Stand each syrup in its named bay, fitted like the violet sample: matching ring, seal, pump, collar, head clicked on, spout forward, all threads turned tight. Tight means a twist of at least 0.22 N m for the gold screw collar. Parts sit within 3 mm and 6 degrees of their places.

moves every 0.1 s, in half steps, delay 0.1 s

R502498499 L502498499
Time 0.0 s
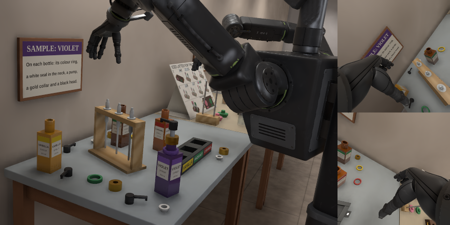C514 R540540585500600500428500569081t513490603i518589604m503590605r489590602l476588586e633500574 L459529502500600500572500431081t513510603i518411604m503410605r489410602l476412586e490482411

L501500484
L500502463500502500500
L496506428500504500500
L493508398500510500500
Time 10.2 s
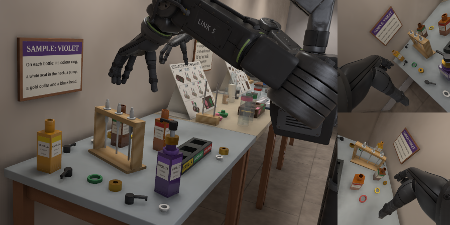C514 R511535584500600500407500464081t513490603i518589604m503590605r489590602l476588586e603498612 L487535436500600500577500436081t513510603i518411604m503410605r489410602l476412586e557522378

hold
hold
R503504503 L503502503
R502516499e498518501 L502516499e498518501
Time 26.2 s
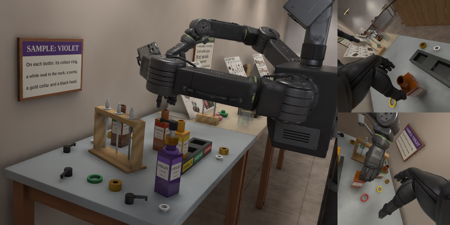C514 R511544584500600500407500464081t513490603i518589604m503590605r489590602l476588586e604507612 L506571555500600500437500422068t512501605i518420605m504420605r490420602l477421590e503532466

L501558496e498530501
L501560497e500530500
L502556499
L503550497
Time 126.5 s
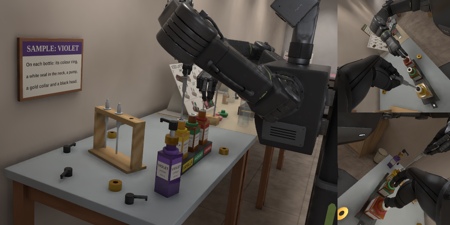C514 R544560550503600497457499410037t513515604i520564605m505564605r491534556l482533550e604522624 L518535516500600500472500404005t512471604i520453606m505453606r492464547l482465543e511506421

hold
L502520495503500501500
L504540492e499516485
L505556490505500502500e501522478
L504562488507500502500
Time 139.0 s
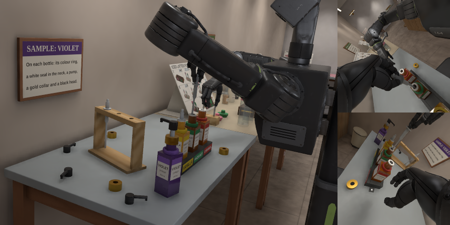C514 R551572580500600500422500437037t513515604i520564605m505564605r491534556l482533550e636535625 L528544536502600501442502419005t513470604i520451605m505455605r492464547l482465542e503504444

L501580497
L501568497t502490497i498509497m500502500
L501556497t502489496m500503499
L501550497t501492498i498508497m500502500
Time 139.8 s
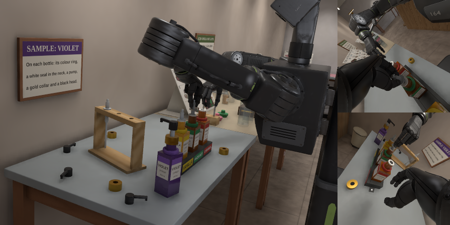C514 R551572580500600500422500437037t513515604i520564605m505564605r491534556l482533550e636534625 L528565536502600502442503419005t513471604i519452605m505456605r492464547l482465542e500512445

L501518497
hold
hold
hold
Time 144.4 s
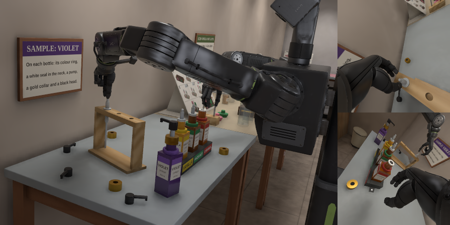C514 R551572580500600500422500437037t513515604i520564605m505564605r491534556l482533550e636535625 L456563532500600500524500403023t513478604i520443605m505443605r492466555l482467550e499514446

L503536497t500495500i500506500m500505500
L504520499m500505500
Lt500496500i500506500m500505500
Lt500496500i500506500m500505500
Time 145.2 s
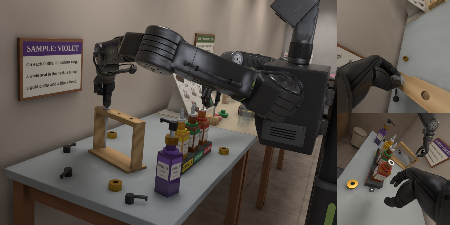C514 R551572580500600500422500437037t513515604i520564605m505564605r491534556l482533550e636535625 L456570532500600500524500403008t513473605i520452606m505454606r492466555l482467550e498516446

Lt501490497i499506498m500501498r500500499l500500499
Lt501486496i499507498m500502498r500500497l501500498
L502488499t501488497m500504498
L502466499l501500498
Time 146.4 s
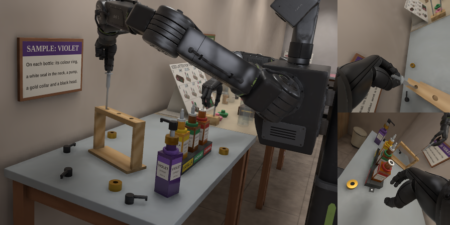C514 R551572580500600500422500437037t513515604i520564605m505564605r491534556l482533550e636535625 L456537531500600500524500403005t512471605i521453606m505454605r492466549l482467545e502506448

L556418514500490500500
L589442523500482500500r499499499l500499499
L613462530500474500500t503488496i497508497m500505498
L627478533502470499500t503487496e549438482
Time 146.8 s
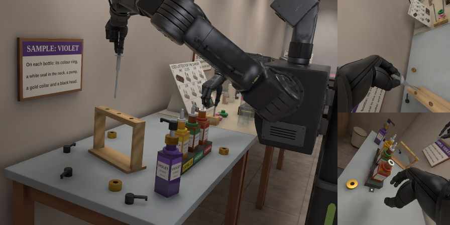C514 R551572580500600500423500437037t513515604i520564605m505564605r491534556l482533550e636534625 L465524535500600500531500405005t512471604i521454606m505454605r492465547l482465543e506498449

L631490534502468499500t503486495i497509496r500499499e555434493
L632494536502466499500e561432504
L634496535499466498500m499505497e566432517
L633498533499466498500
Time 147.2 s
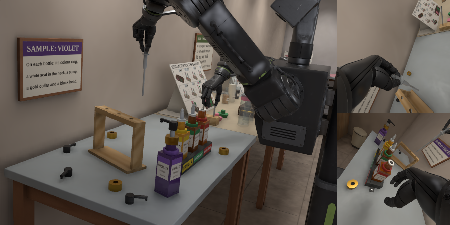C514 R551572580500600500423500437037t513515604i520564605m505564605r491534556l482533550e636535625 L487522541499600500548501412004t513471604i521453606m505454605r491464547l482465543e515487447

L631498534499466498500e561446533
L631498534501466497500e551458541
L631498534501466497500e549464548
L632498536502466499500e550468556
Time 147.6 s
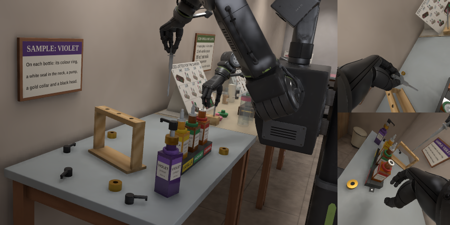C514 R551572580500600500423500437037t513515604i520564605m505564605r491534556l482533550e636534625 L509522547500600500564500423004t513470604i521453606m504455604r492464547l482465543e526477452

L631502534500468500500e548472563
L627510533500470500500e541482568
L612524528499476498500e538486565
L587540522501482497500e532492554
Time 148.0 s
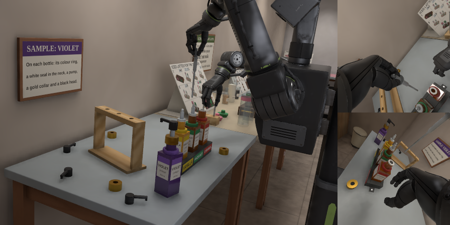C514 R551572580500600500423500437037t513515604i520564605m505564605r491534556l482533550e636534625 L530523554499600500577500437004t513470604i521453606m504455604r492464547l482465543e534472462

L558544513
L532540506
L515528499
L505516496500500500500
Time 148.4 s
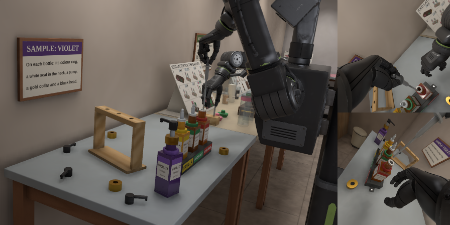C514 R551572580500600500422500437037t513515604i520564605m505564605r491534556l482533550e636534625 L539529556500600500581500441004t513470604i521453606m504455604r492464547l482465543e539471469

L501506497
L501500497
hold
hold
hold
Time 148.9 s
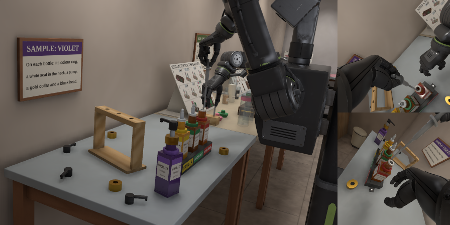C514 R551572580500600500422500437037t513515604i520564605m505564605r491534556l482533550e636534625 L540531556500600500581500441004t513470604i521453606m504455604r492464547l482465543e539471470

hold
L499500498i497511496m500504499
L498504501
L496506506
L494508506e488508513
L494508506e486510514
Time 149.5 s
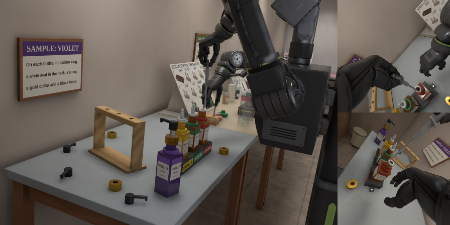C514 R551572580500600500422500437037t513515604i520564605m505564605r491534556l482533550e636534625 L539531557500600500581500441004t513470604i520453606m504455605r492464547l482465543e538471471

L497510503e485510512
L500512500e488508508
L501514497e488508508
L501512497e489508506
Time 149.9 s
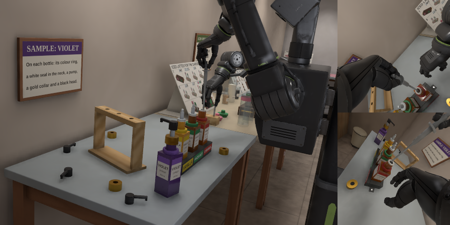C514 R551572580500600500422500437037t513515604i520564605m505564605r491534556l482533550e636534625 L538533558500600500581500441004t513470604i520453606m504455605r492464547l482465543e536472472

hold
L501502497
hold
hold
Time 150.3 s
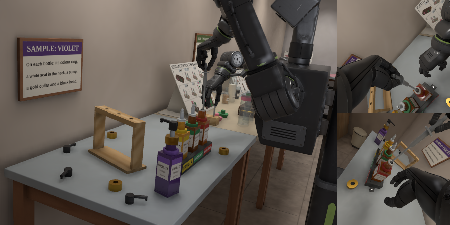C514 R551572580500600500422500437037t513515604i520564605m505564605r491534556l482533550e636534625 L538535558500600500581500441004t513470604i520453606m504455605r492464547l482465543e535473473

L504512492503500501500
L505526490506500504500
L504538488506500504500e491504503
L506540487506500506500e481512507
L506542487506500506500
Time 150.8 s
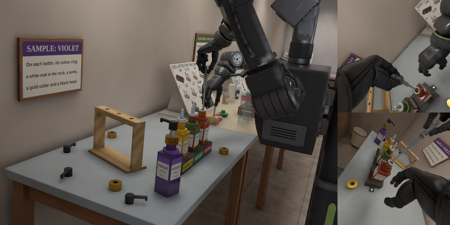C514 R551572580500600500422500437037t513515604i520564605m505564605r491534556l482533550e636534625 L539538558498600502581503441004t513470604i520453606m504455605r492464547l482465543e535473473

L506546487508500506500t502487496
L505562490
L504576492
L502578495
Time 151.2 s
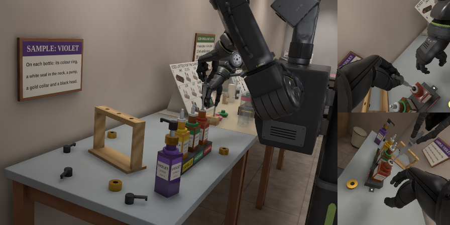C514 R551572580500600500422500437037t513515604i520564605m505564605r491534556l482533550e636534625 L539546556495600506581507442004t513471604i520453606m504455605r492464547l482465543e533475475

L501568497
L501556497
L501550497e503510531
L501548496e500512530
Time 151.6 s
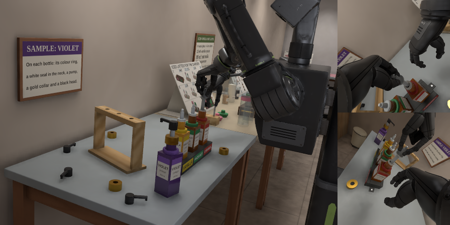C514 R551572580500600500422500437037t513515604i520564605m505564605r491534556l482533550e636534625 L540558556495600507581508442004t513471604i520453606m504455605r492464547l482465543e532478480

L501546497e487520530
L501538496e477528525
L501530497e475528520
L501518497e483520512
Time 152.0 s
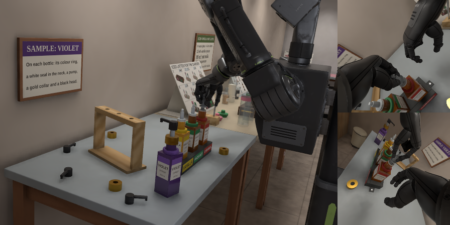C514 R551572580500600500422500437037t513515604i520564605m505564605r491534556l482533550e636534625 L540566556495600506581508442004t513471604i520453606m504455605r492464547l482465543e530480485

Le490512508
hold
hold
hold
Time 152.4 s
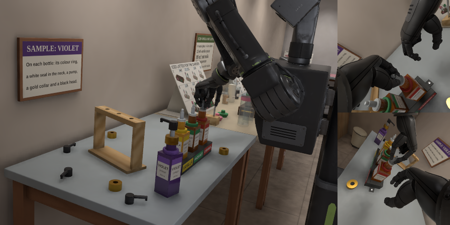C514 R551572580500600500423500437037t513515604i520564605m505564605r491534556l482533550e636534625 L540569556495600507581508442004t513471604i520453606m504455605r492464547l482465543e528483486

Lt501490497i498509497m500503499
Lt500497499i499503499m500501499
Lt500501500i500499500m500499500
Lt500501500i500499500
Lt500502500i500498500m500498500
Lt500502500i500498500m500497500
Lt500505500i500494499m500493500r500501501l500500501
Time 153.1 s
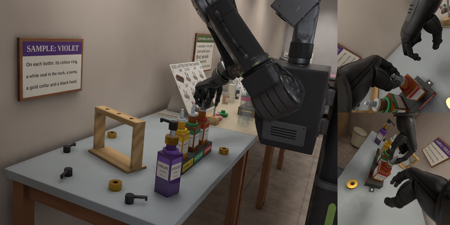C514 R551572580500600500422500437037t513515604i520564605m505564605r491534556l482533550e636534625 L540569556495600507581508442009t512473605i521451606m504453605r492464547l482465543e528483487

Lt500503500i499495499
Lt500501500m501496500r500500504l500502504
Lr500501503l500501503
L501496497t501501500i500498500m501497500r500501506l501501505
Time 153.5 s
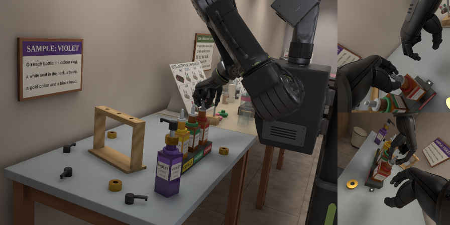C514 R551572580500600500422500437037t513515604i520564605m505564605r491534556l482533550e636534625 L540569556495600507581508442017t512476605i520446605m505447605r492465549l481466545e528483487

L501478497t500504500i500496500m500495500
L501458496m500496500r500501504l501501502
L497436497t500502500r500500502l500500501
L491426499t500502500i500498500m500498500r500500501l500500501
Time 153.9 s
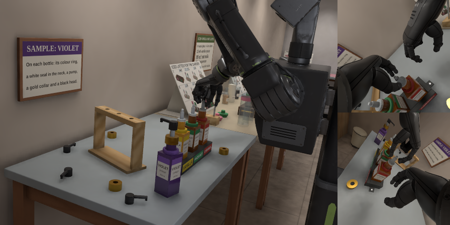C514 R551572580500600500422500437037t513515604i520564605m505564605r491534556l482533550e636534625 L540565556495600507581508442025t512479605i520442605m505442605r492466555l482467549e528482485

L470440504t500507500i500493500m500493500l500500501
L445464513t500511500i500489500m500489500e482504474
L416498520497500499500e468520488
L397522526
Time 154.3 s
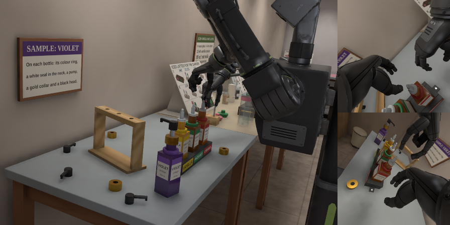C514 R551572580500600500422500437037t513515604i520564605m505564605r491534556l482533550e636534625 L534556558495600506581507441041t512487605i520433605m505434605r492466555l482467550e527480479

L387542528i500499500
L384552527498500501500e438564510
L384556527497500499500e431580508
L384558527e426596507
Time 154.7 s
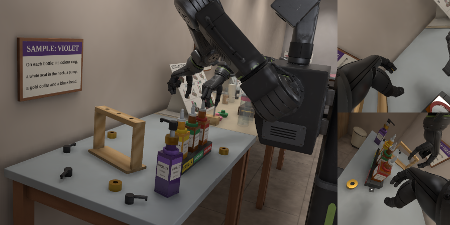C514 R551572580500600500422500437037t513515604i520564605m505564605r491534556l482533550e636534625 L515562563497600504581505441047t512490605i520431605m505431605r492466555l482467550e519487479

L384560527e435594508
L382560527500498500500e449588512
L385560528500500500500e454592514
L385558528499500498500e464588519
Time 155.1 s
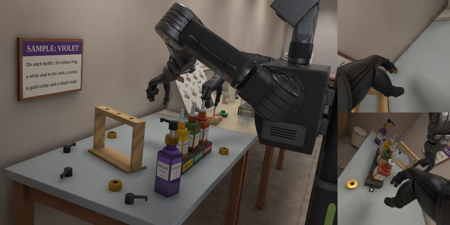C514 R551572580500600500422500437037t513515604i520564605m505564605r491534556l482533550e636534625 L496572568498600503581503441047t512490605i520431605m505431605r492466555l482467550e508502480

L384560527497500499500e473586525
L382560527e484580533
L385560528
L387562528500500500500
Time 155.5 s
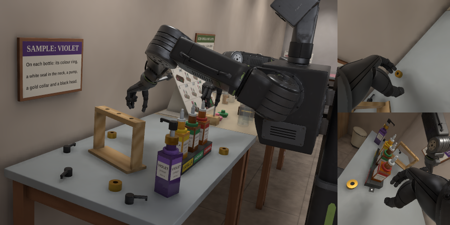C514 R551572580500600500422500437037t513515604i520564605m505564605r491534556l482533550e636534625 L476582572500600501581501441047t512490605i520431605m505431605r492466555l482467550e503516484

L394568525
L406574523500500500500
L430576517
L455572510
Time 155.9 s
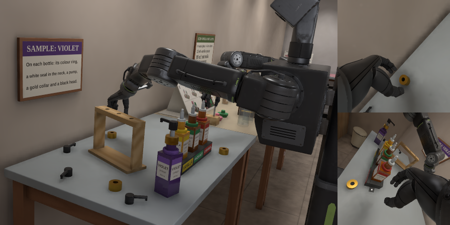C514 R551572580500600500422500437037t513515604i520564605m505564605r491534556l482533550e636534625 L459593577501600500581499441047t512490605i520431605m505431605r492466555l482467550e503531492

L478558504
L492542501
L500524500
hold
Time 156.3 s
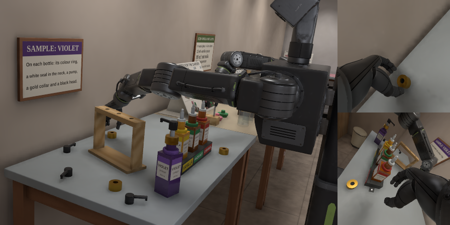C514 R551572580500600500422500437037t513515604i520564605m505564605r491534556l482533550e636534625 L455603578501600500581499441047t512490605i520431605m505431605r492466555l482467550e506541497

hold
L501500497
hold
hold
hold
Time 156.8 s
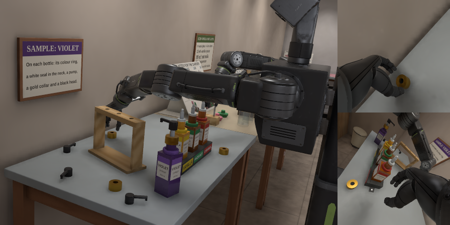C514 R551572580500600500422500437037t513515604i520564605m505564605r491534556l482533550e636534625 L454604578500600500581500441047t512490605i520431605m505431605r492466555l482467550e506542498

L503516497e503524503
L503532497e506536506
L502538495500498500500e508544504
L502534495t500497500i500503500m500503500
L502524495t500491500i500508500m500508500
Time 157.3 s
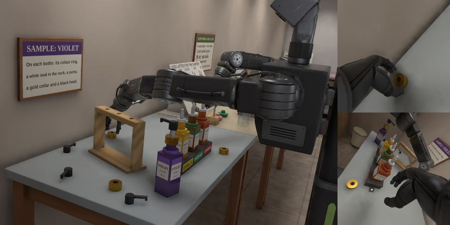C514 R551572580500600500422500437037t513515604i520564605m505564605r491534556l482533550e636534625 L455608578500600500581500441047t512490605i520431605m505431605r492466555l482467550e507546498

Lt500498500i500501500m500501500
L503504497t501492499i500503499m500503499r500500499l500500499
Lt500497500i500504500m500504500r500500501l501500500
Lt500496500r500500501
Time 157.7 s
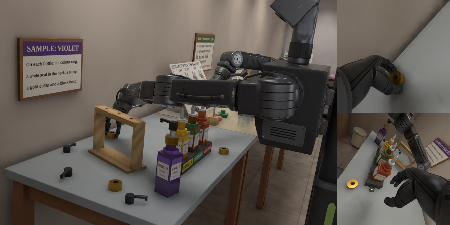C514 R551572580500600500423500437037t513515604i520564605m505564605r491534556l482533550e636534625 L455611578500600500581500442037t512485604i520435605m505435605r492466555l482467550e507549498

Lt500502500i500499500m500504500l500500501
Lt501496500i500501500m500501500
Lt501488498i499505499m500503499r500500498l500500498
L501488497t501485497i499507499m500504499
